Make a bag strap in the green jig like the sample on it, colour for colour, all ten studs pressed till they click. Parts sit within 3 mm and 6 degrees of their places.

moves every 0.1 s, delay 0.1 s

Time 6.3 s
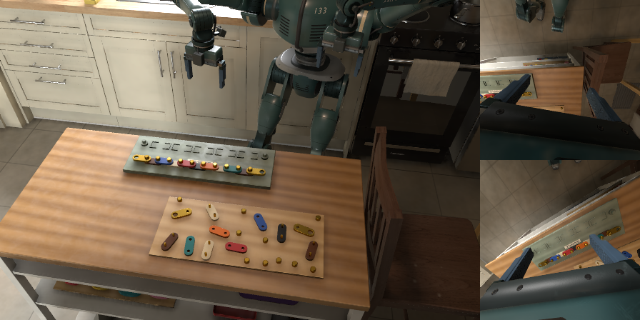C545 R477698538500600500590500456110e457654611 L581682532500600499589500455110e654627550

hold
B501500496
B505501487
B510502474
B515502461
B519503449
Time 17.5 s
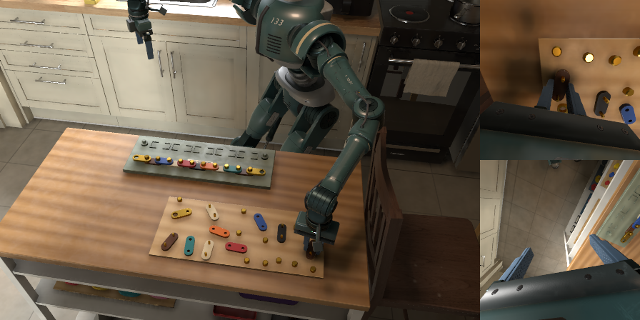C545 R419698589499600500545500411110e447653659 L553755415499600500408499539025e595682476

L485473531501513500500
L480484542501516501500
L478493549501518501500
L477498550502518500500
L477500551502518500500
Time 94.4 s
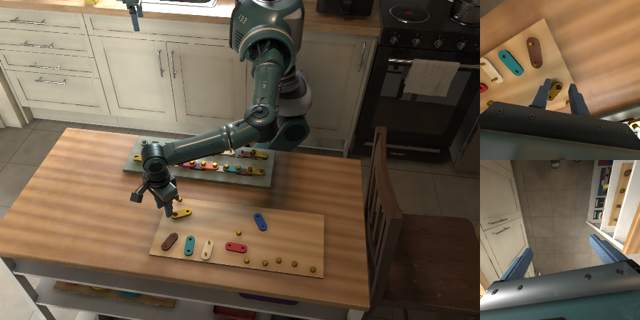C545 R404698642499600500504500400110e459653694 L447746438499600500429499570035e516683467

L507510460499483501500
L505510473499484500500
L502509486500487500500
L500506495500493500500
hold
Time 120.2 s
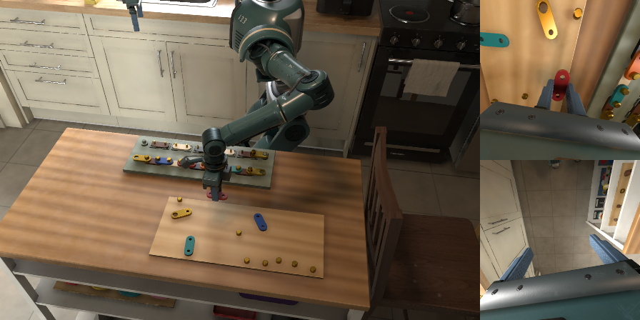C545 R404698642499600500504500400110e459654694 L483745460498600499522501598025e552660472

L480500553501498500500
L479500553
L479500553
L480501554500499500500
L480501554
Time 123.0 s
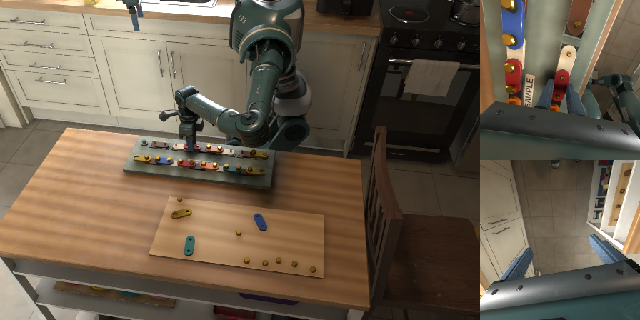C545 R404698642499600500504500400110e459653694 L461754522499600500517500599025e512688468

hold
L500500500500500500510
L500500500500500500509
hold
hold
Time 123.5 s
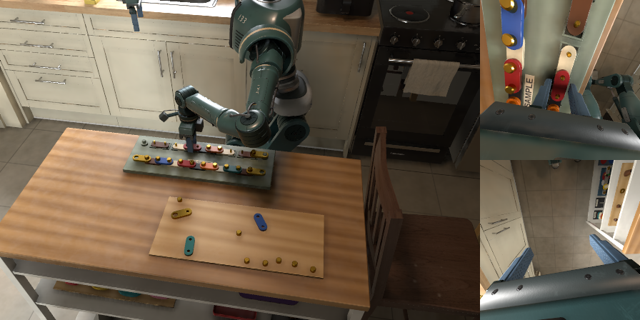C545 R404698642499600500504500400110e459653694 L461754522499600500517500599034e512688468

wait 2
L500494500
L501487498500501500500
L508480489500504500500
L515478478500508500500
L524485467500512500500
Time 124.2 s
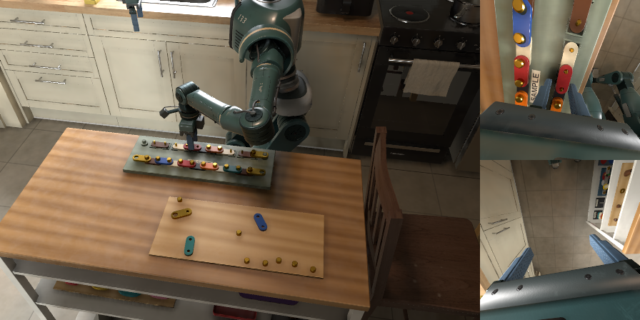C545 R404698642500600500504500400110e459653694 L463748519499600500520501598034e515685467

L530494459500515500500
L533499455500515500500
L533499454500515499500e552462511
L533499454500516499500e546468515
L532500454500516500500
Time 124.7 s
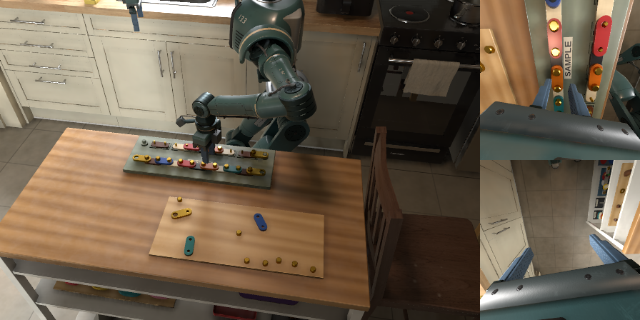C545 R404698642500600500504500400110e459653694 L480746494499600500548501588034e546662470

L532500454500516500500
L533500454500516499500
L533499455500516499500
L533500455500516500500e524490516
L532500455500516500500e521496513
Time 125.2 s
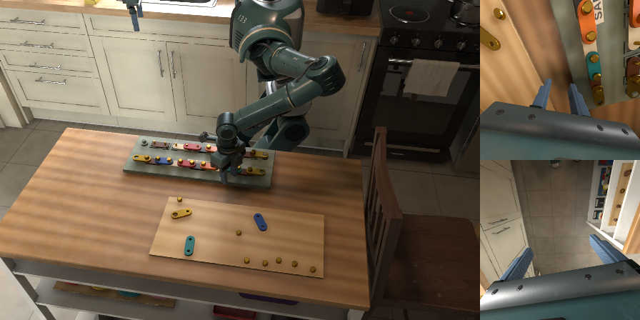C545 R404698642499600500504500400110e459653694 L497746470499600500570501571034e561652479

L532500454500516500500e517500510
L532500455499516500500e513501508
L532501456499516500500e511503506
L529506461500516499500e506508501
L524511468500515499500e502511497
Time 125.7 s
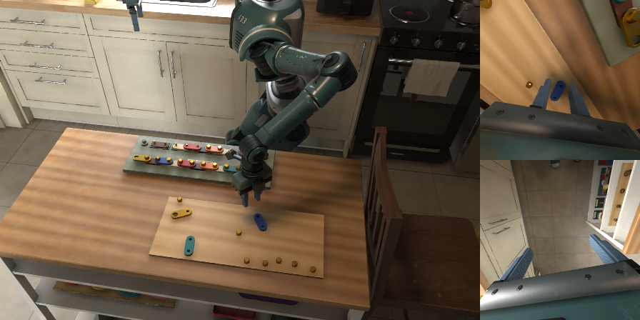C545 R404698642499600500504500400110e459654694 L513747447498600500587501549034e568653482

L514514480500514500500
L505512492499511500500
L501507498499506500500
hold
hold
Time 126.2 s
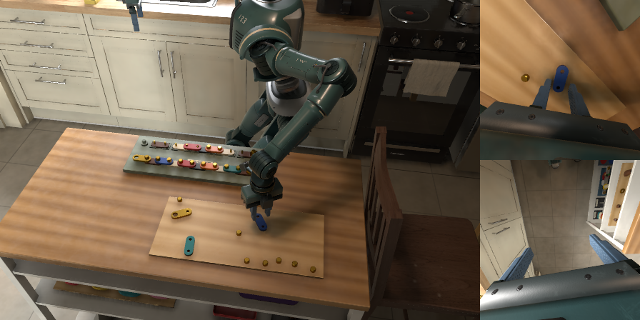C545 R404698642499600500504500400110e459653694 L517752441498600500594502535034e568657481

L500500500
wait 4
L500506501
L500512501
L500515500
L500515500
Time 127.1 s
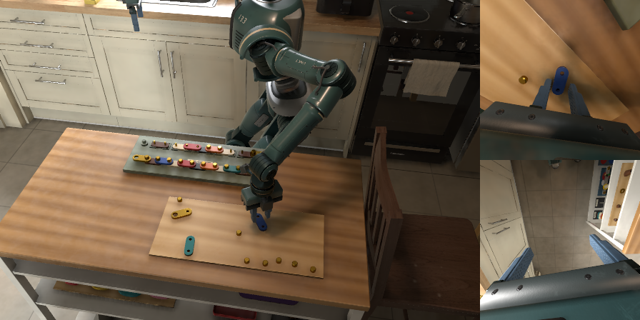C545 R404698642499600500504500400110e459653694 L517756442498600500594502535034e566658480

L500512500
L500508500
hold
hold
hold
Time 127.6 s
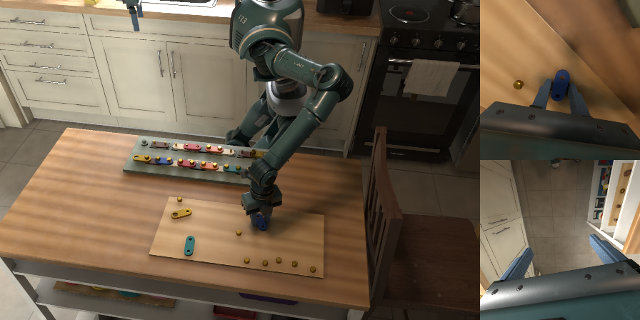C545 R404698642499600500504500400110e459653694 L517760442498600500594502535034e565659479

L500500500500500499466
hold
hold
hold
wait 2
L500494500
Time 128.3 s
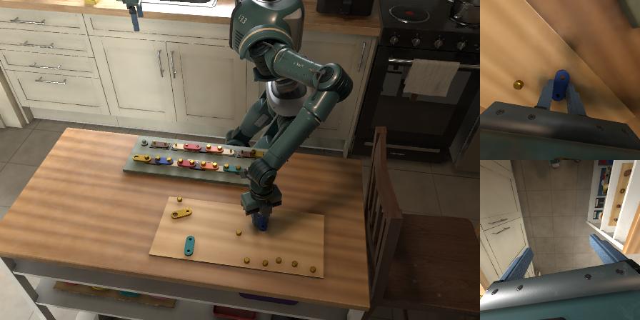C545 R404698642499600500504500400110e459653694 L517760442499600500594501535025e565659478

L499486501
L494475507501497500500
L487468514501493501500e508489509
L477472524500490500500e504490506
L469482532500488500500
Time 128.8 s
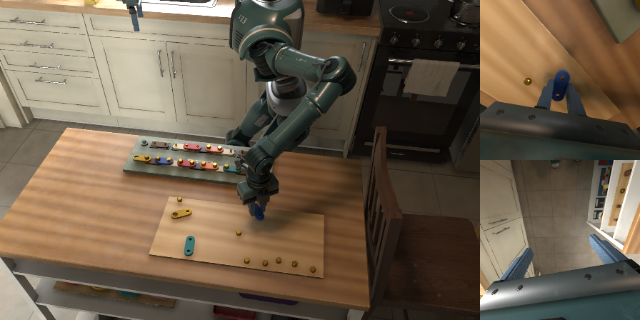C545 R404698642499600500504500400110e459653694 L512747447499600500590501543025e567654482

L465492536500488500500
L464497538500488500500
L465500538500487500500
L464501539500487501500
L464501538501487501500
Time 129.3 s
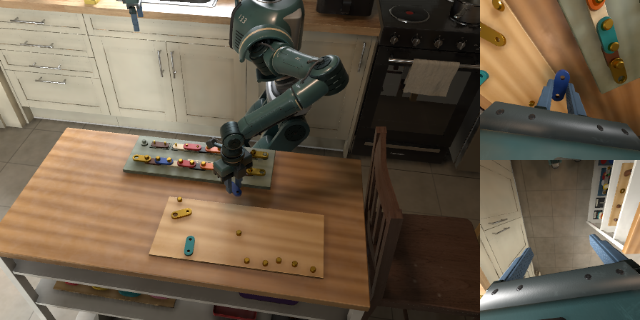C545 R404698642499600500504500400110e459653694 L493745467499600500578501562025e559653477

L464501538501487500500e476516484
L464501539500487500500e473521483
L464500539500487501500
L464500539500487501500
L464501538500487500500
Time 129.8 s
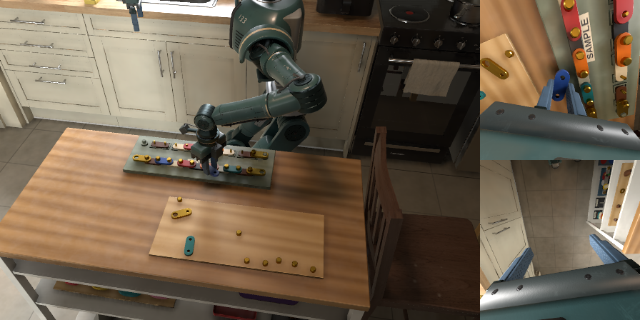C545 R404698642499600500504500400110e459653694 L475745488498600500562501578025e543664469

L464501538500487500500
L464500539500487500500
L464500539500487501500
L464500538500487501500
L464501538500487500500
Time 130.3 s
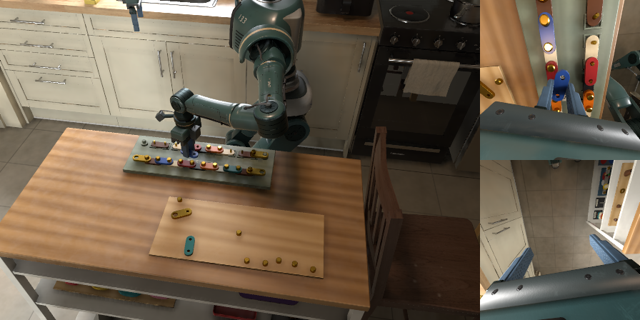C545 R404698642499600500504500400110e459653694 L458745506498600500545501589025e524678466

L465501538500487500500
L468502535500488500500
L473504530500488501500e461517516
L484508518500489501500
L493510508501491501500
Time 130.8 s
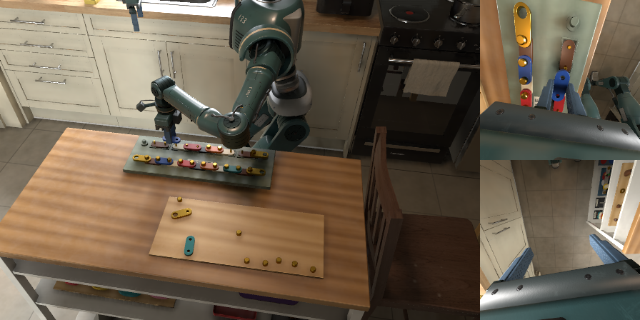C545 R404698642499600500504500400110e459653694 L441746525498600499521501598025e497695473

L499508502501495500500
hold
hold
hold
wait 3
L499503500
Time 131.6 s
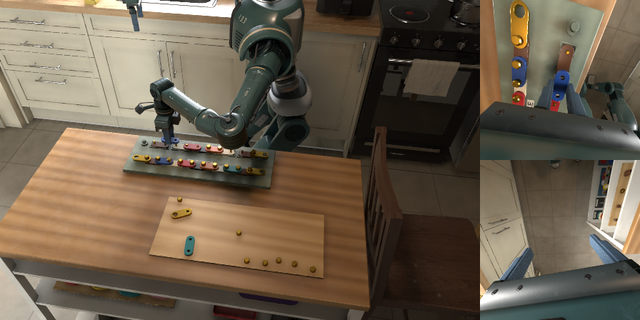C545 R404698642499600500504500400110e459653694 L441748525498600500517500599025e497695474

L499505500
L500507500500500499500
L500508500
L500508500
L500508501
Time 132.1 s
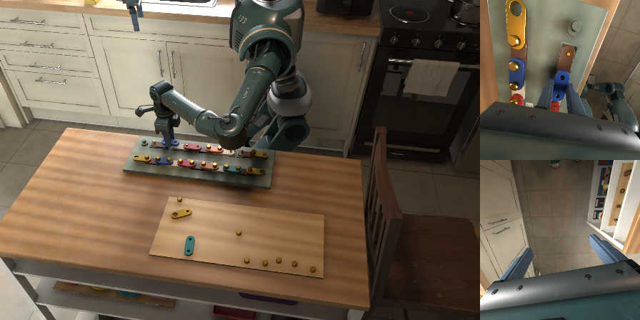C545 R404698642499600500504500400110e459653694 L441752525499600500517500599025e497697474

L500506501
L500504500
L500502500
hold
hold
L500500500500500500510
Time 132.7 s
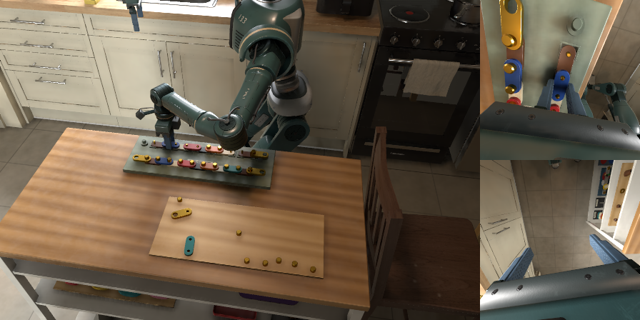C545 R404698642499600500504500400110e459653694 L441754525499600500517500599025e497697474

L500500500500500500509
hold
hold
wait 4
L500494500
L500487498500499500500
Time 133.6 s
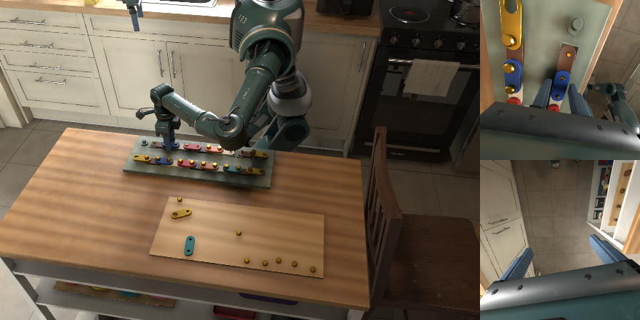C545 R404698642499600500504500400110e459653694 L441754525499600500517500599034e497697474

L502480487500497500500
L505477474500495500500
L509484459500493500500
L511494449500492500500
L512499444500491500500
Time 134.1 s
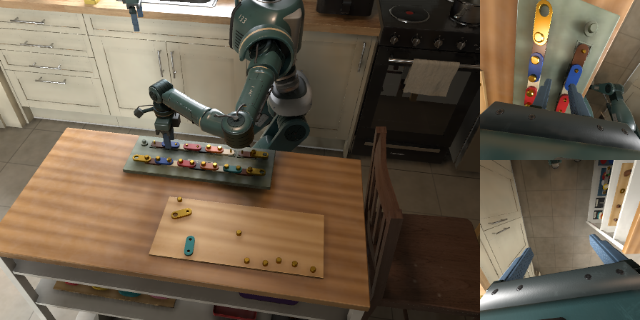C545 R404698642499600500504500400110e459653694 L443745512499600500509500600034e508689469

L512500444500491500500
L512500444499491500500
L512500444499491500500
L512500443500491500500
L513500444500491500500
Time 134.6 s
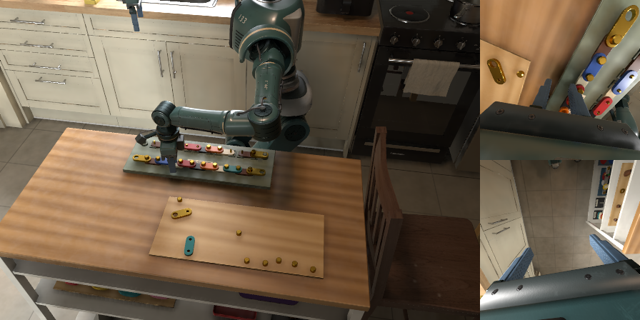C545 R404698642499600500504500400110e459653694 L449745486499600500494500600034e521680466

L513500444500491500500
L512502446499491500500
L510507453499492500500
L509512461500492500500
L506514476500492500500
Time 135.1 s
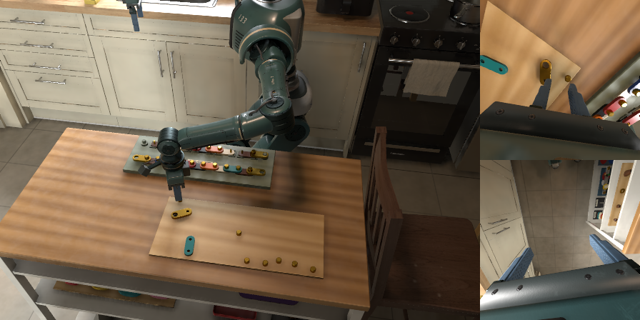C545 R404698642499600500504500400110e459653694 L455746457499600500478500598034e528675466

L502512489499494500500
L500508498499497500500
hold
hold
hold
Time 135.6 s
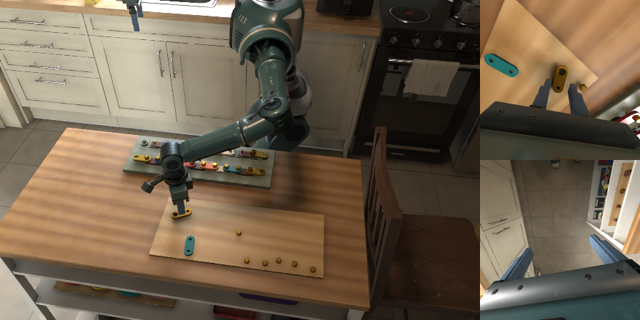C545 R404698642499600500504500400110e459653694 L456751451499600500470500595034e527676466

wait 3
L500506500
L500512499
L500516499
L501514500
L501511500
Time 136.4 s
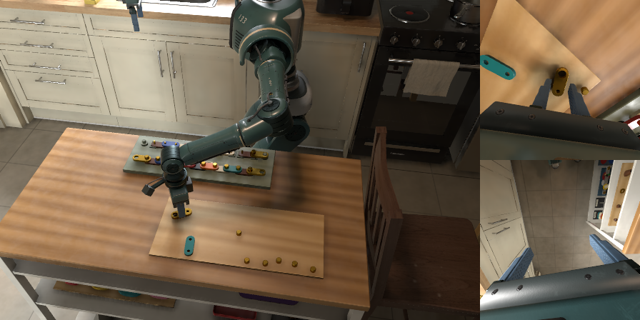C545 R404698642499600500504500400110e459653694 L456756451499600500470500595034e526677466

L500508500
hold
hold
L500500500
L500500500500500501466
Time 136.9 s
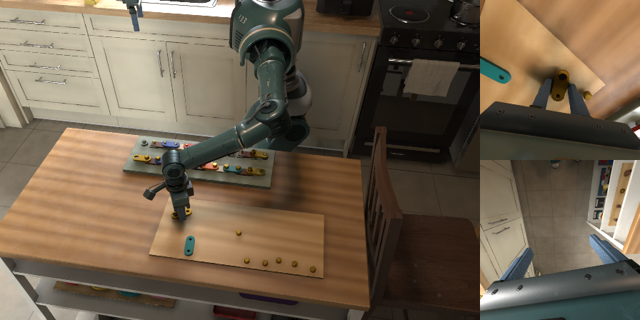C545 R404698642499600500504500400110e459653694 L456759451499600500470500595034e526678466

hold
hold
hold
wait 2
L500494500
L499486501
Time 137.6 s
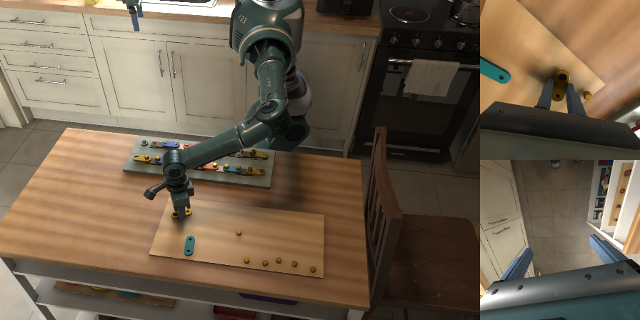C545 R404698642499600500504500400110e459653694 L456759451498600500470500595025e526678466

L496474508500502500500
L492468518500504499500
L485473532500506499500
L479483544501507500500
L477493550500508500500
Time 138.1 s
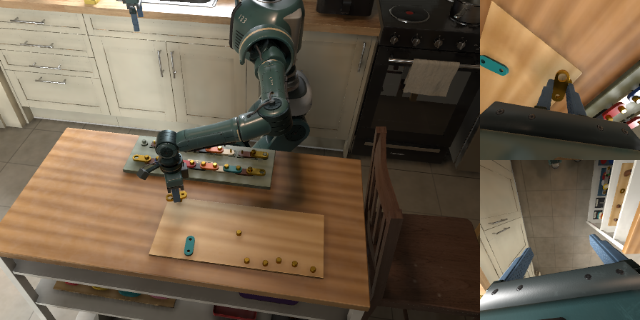C545 R404698642499600500504500400110e459653694 L450745463498600500477500597025e525677466

L476498552500508500500
L476500552500508500500
L476500551501508500500e469518505
L476500552501508500500e467517507
L476500552500508500500e463517510
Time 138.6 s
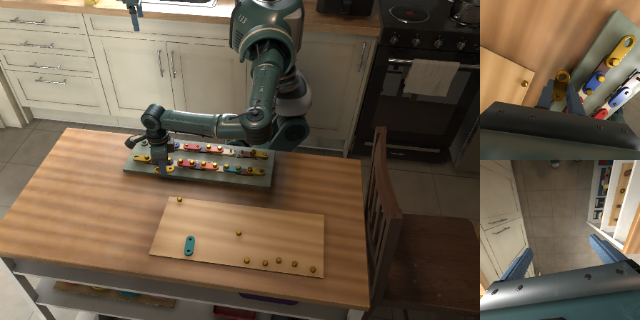C545 R404698642499600500504500400110e459653694 L438745491498600500492500600025e511687468

L477501551500508500500
L476500552500508500500
L476500552500507500500
L477500550501507500500
L480502545501508501500
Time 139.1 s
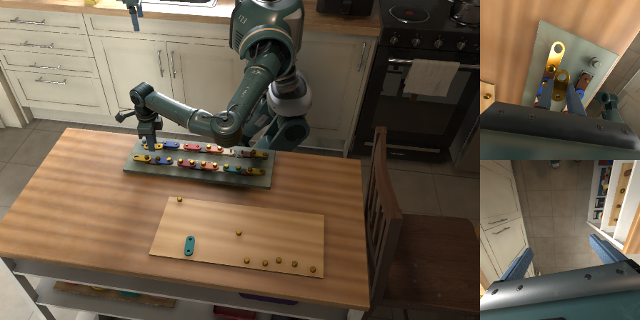C545 R404698642499600500504500400110e459653694 L427745515499600500505501600025e494695475

L483504538500508501500
L490508523500507500500
L496510509500505500500
L500508502500503500500
hold
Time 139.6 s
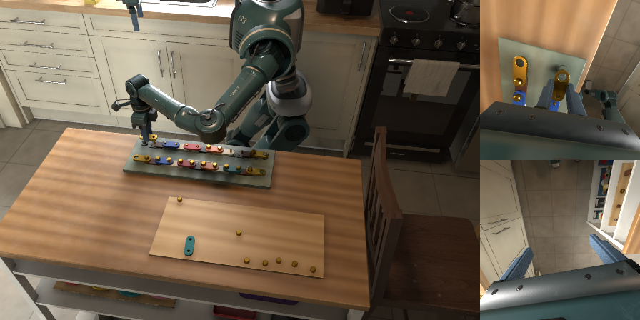C545 R404698642499600500504500400110e459653694 L421748529498600500517501599025e482700483

L500500500
hold
hold
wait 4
L500502500
L500505500
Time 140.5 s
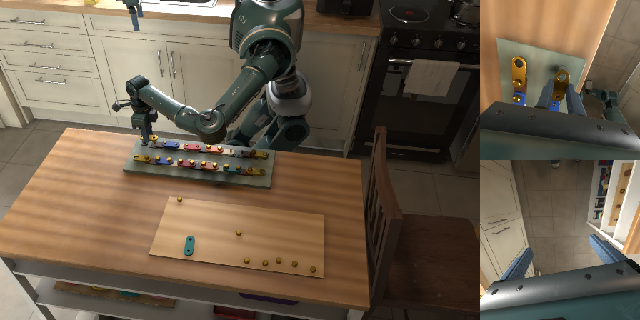C545 R404698642499600500504500400110e459653694 L421748529498600500517501599025e482700483

L500507501500499500500
L500508501
L500508500
L500508500
L500506500
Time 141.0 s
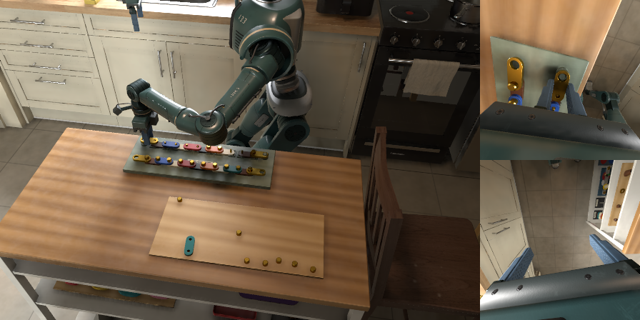C545 R404698642499600500504500400110e459653694 L421752529498600500516501599025e482701484

L500504500
L500502500
hold
hold
L500500500500500500510
L500500500500500500509
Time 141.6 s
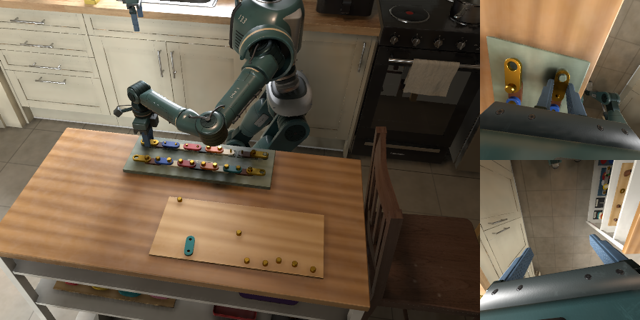C545 R404698642499600500504500400110e459653694 L421754529498600500516501599025e483702484

hold
hold
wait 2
L500494500
L501487498500500500490
L509481490
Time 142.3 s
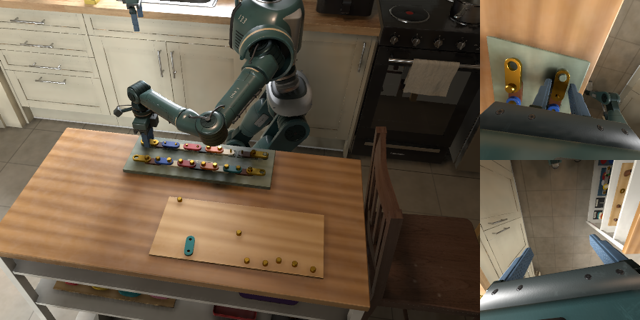C545 R404698642499600500504500400110e459653694 L421752529498600500516501599034e483701484

L520480481
L531486470
L537494464
L540499461
L541500460
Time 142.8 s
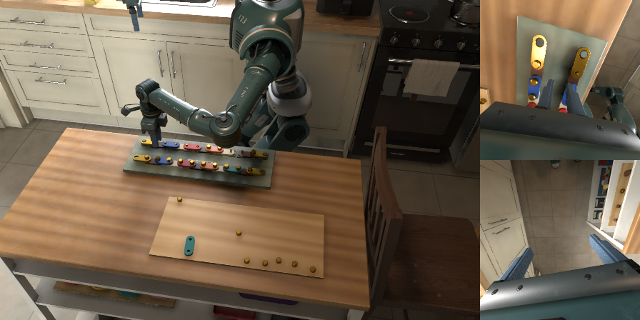C545 R404698642499600500504500400110e459654694 L435746515498600500516501599024e501693472

L541500460
L541500461
L540500461
L540499461
L541499460500501499500
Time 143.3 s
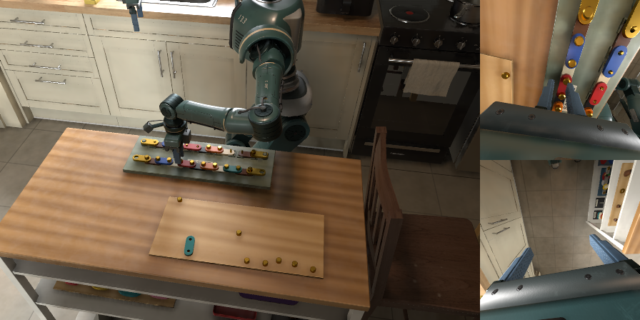C545 R404698642500600500504500400110e459654694 L456746494498600500516501599024e528675466

L541499461
L541500461e540471510
L540500460e537475512
L540500460
L541500460
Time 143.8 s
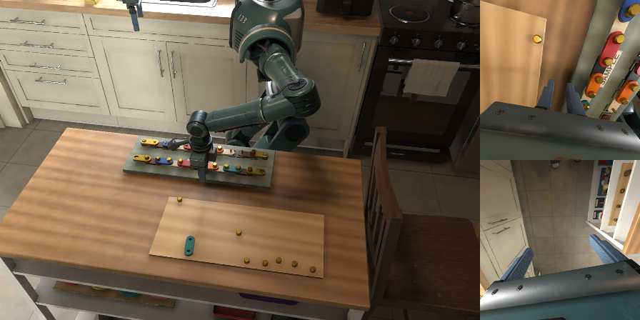C545 R404698642499600500504500400110e459653694 L475746475498600500517500599024e545662470

L541499461
L541499461
L541499461
L541500461e517497510
L540500461e515501508
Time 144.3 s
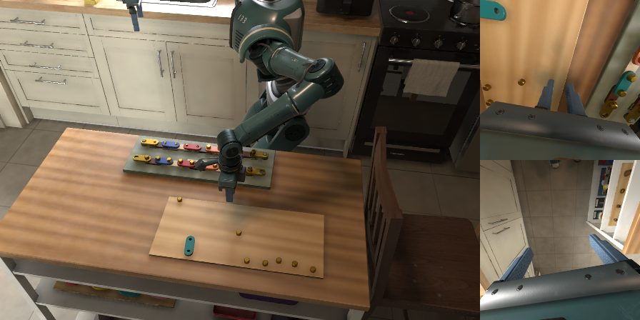C545 R404698642499600500504500400110e459653694 L497746454498600500517500599024e558653477

L540499461e514503507
L541499461e511505505
L541499461500500499500e508507502
L541500461
L540500461
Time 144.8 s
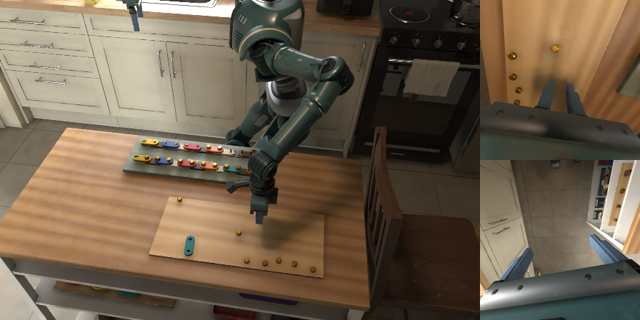C545 R404698642499600500504500400110e459653694 L518746433499600500517500599024e565655480

L541500461
L541499461
L540500461
L539501462
L535506466
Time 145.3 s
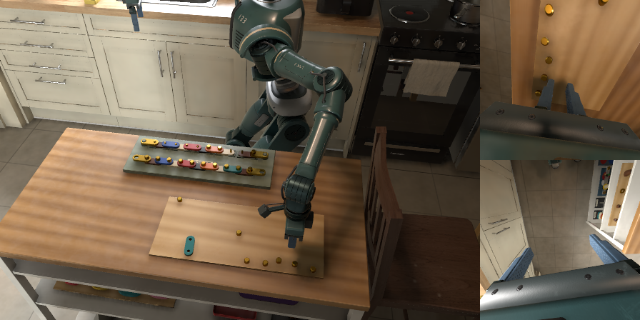C545 R404698642499600500504500400110e459653694 L541746410499600500517500599024e563665476

L529511472
L518513482
L508512492
hold
L501502499
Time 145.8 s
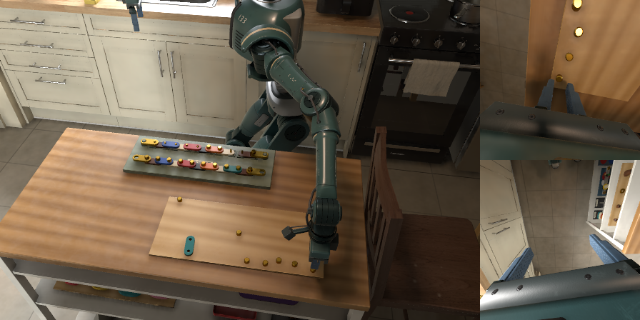C545 R404698642499600500504500400110e459653694 L552752400499600500517500599024e556674472

hold
hold
hold
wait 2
L499507500
L498513500
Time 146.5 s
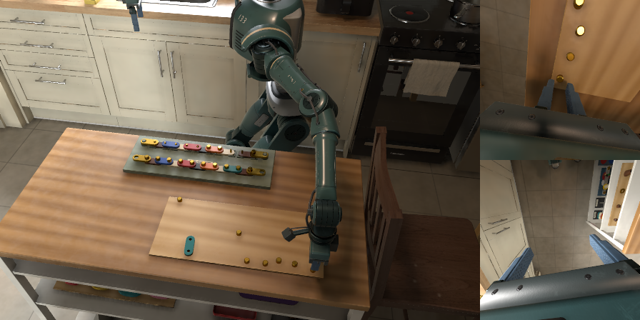C545 R404698642499600500504500400110e459653694 L552752400499600500517500599024e556674472

L498515499
L499514499
L500511500
L500508500
L500504500
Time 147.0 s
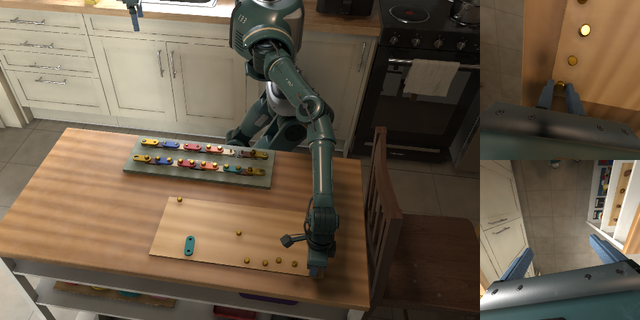C545 R404698642499600500504500400110e459653694 L551759400499600500517500599024e554679471

hold
hold
L500500500500500500476
hold
hold
hold
